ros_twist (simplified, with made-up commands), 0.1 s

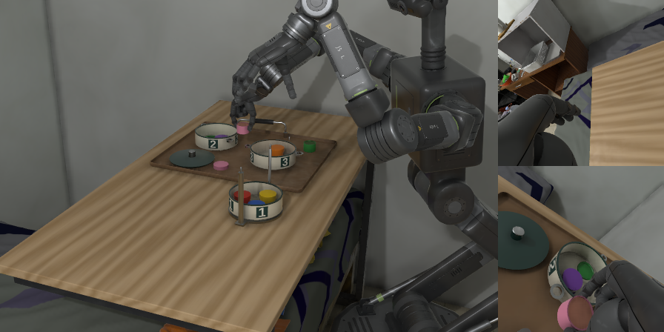R 519 -370 96, 0 0 -100, 81 -59 0, 23, tips 15 21 124, 15 72 126, 7 45 63, -10 43 56, -22 41 51. L 525 317 424, 0 0 -100, -100 0 0, 96, tips 15 12 123, 21 -106 124, 4 -106 125, -13 -107 122, -28 -104 102. Base. Camera 672 1602 832, -8 -91 -41, -100 9 1

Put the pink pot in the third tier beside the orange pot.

right_twist: {linear: {x: -0.115, y: 0.199, z: -0.010}, angular: {x: 0.03, y: -0.01, z: 0.10}}
right_gripper: {position: 0.007}
right_thumb: {thumb_x: 0.000, thumb_y: 0.000, thumb_z: 0.000}
right_index: {index_x: 0.000, index_y: 0.000, index_z: 0.000}
right_middle: {middle_x: 0.000, middle_y: 0.000, middle_z: 0.000}
right_ring: {ring_x: 0.000, ring_y: 0.000, ring_z: 0.000}
right_little: {little_x: 0.000, little_y: 0.000, little_z: 0.000}
left_twist: {linear: {x: 0.000, y: 0.000, z: 0.000}, angular: {x: 0.00, y: 0.00, z: 0.00}}
left_gripper: {position: 0.096}
left_thumb: {thumb_x: 0.000, thumb_y: 0.000, thumb_z: 0.000}
left_index: {index_x: 0.000, index_y: 0.000, index_z: 0.000}
left_middle: {middle_x: 0.000, middle_y: 0.000, middle_z: 0.000}
left_ring: {ring_x: 0.000, ring_y: 0.000, ring_z: 0.000}
left_little: {little_x: 0.000, little_y: 0.000, little_z: 0.000}
cmd_vel: {linear: {x: 0.000, y: 0.000}, angular: {z: 0.00}}
